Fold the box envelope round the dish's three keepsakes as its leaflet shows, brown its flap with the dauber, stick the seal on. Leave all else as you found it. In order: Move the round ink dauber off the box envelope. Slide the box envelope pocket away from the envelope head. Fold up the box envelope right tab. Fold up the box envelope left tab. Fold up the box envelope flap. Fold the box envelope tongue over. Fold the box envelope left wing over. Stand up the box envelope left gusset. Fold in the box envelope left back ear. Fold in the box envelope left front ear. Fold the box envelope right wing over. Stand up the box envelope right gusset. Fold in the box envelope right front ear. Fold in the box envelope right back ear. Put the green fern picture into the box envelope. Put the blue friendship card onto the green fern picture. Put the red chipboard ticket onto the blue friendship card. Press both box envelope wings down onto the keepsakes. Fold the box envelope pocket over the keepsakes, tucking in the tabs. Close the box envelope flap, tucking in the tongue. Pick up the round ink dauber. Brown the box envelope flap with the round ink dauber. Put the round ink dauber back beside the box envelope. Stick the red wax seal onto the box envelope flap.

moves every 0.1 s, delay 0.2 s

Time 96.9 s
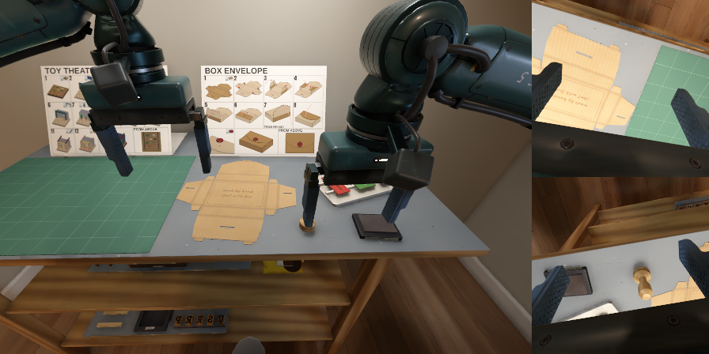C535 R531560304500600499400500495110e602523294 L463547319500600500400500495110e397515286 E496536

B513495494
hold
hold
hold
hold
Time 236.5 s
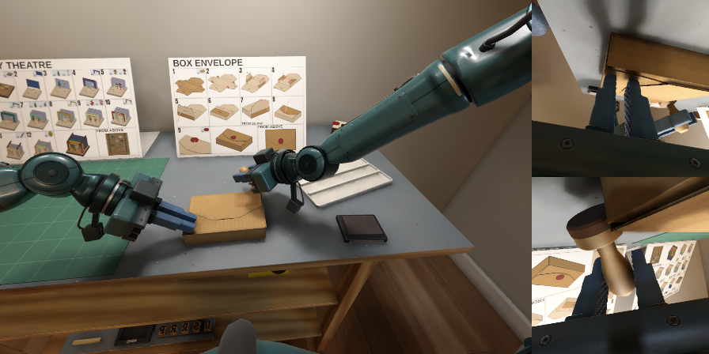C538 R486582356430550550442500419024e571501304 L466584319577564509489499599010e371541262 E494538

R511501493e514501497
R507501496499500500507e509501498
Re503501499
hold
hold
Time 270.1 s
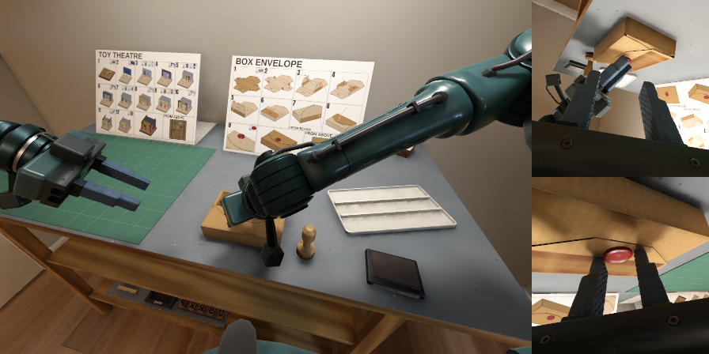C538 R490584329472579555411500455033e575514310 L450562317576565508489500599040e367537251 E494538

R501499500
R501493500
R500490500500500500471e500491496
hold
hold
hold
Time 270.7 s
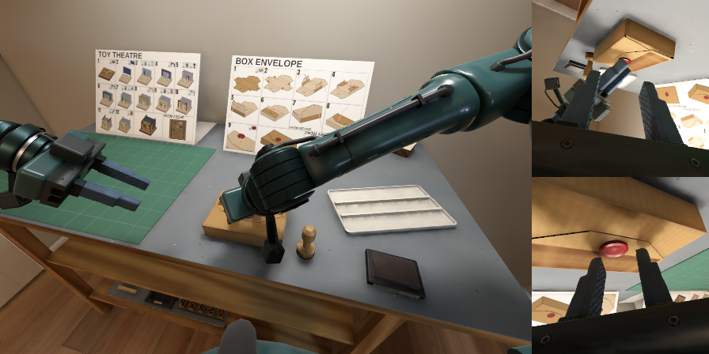C538 R490582328472579555411500455027e575512309 L450562317576565508489500599040e367537251 E494538

hold
hold
R500503500
R500509500
R500510500
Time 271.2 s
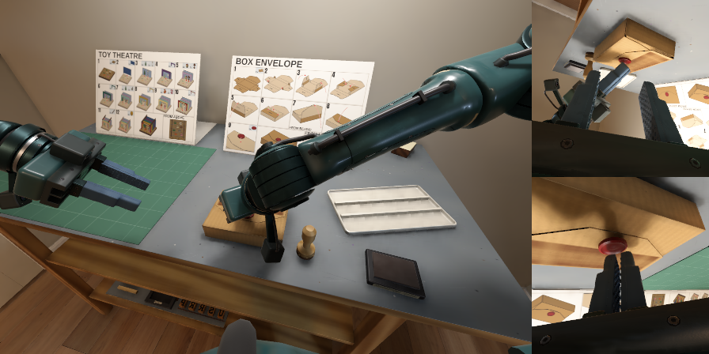C538 R490582329472579555411500455004e575512309 L450562317576565508489500599040e367537251 E494538

hold
hold
hold
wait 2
R500499500
R500491500499500499540
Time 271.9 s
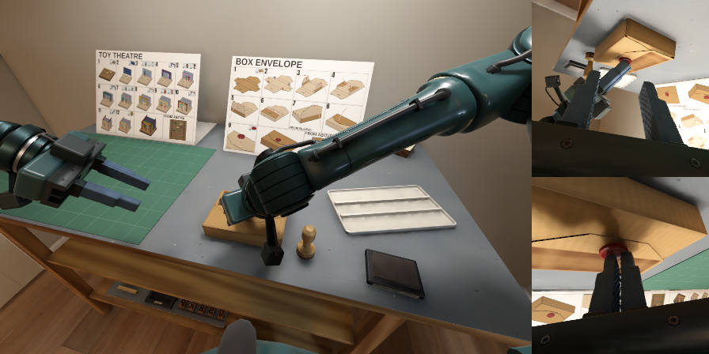C538 R490583329472578556411500455004e575513310 L450562317576565508489500599040e367537251 E494538

R500476500
R503465499
R513463500e521481484
R525465500e532484479
R535472499e541493477
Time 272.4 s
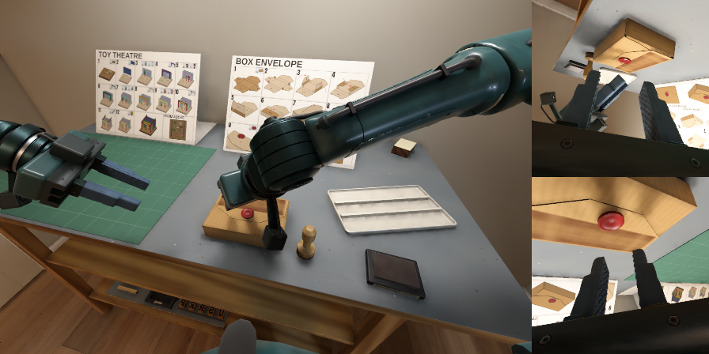C538 R491572328472579555411500455030e577509307 L450562317576564508489500599040e367537251 E494538

R541481499e545502477
R541486500e544507476
R535488500e537508477
R521493500
hold
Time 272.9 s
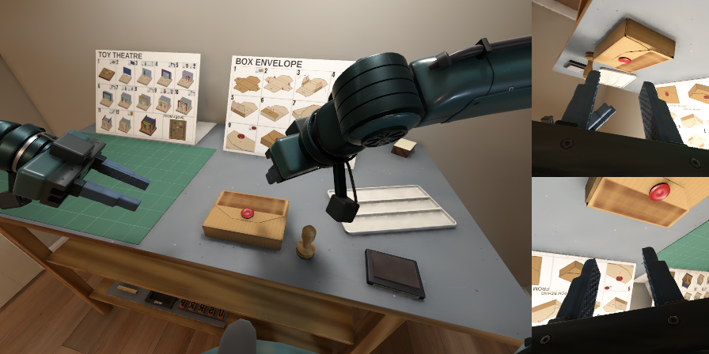C538 R511560328472579555411500455044e599506294 L450562317576565508489500599040e367537251 E494538

hold
hold
hold
hold
R500500500
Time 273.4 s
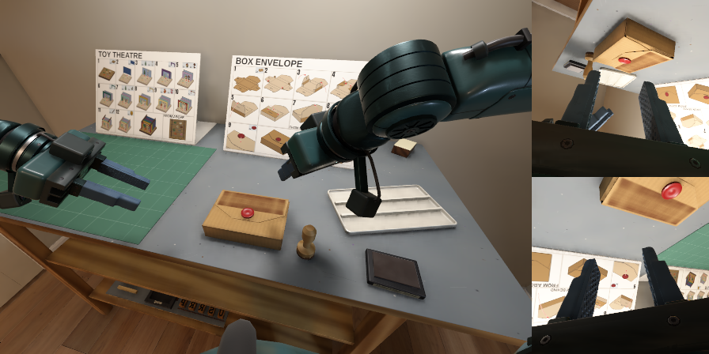C538 R514558328472579555411500455044e604507290 L450562317576565508489500599040e367537251 E494538

hold
hold
hold
hold
hold
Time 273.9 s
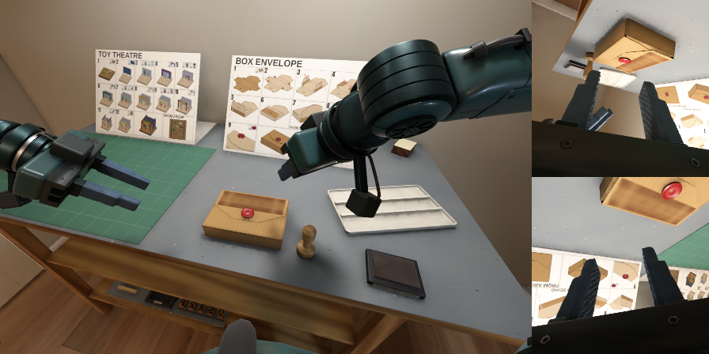C538 R514558328472579555411500455044e604507290 L450562317576565508489500599040e367537251 E494538

done
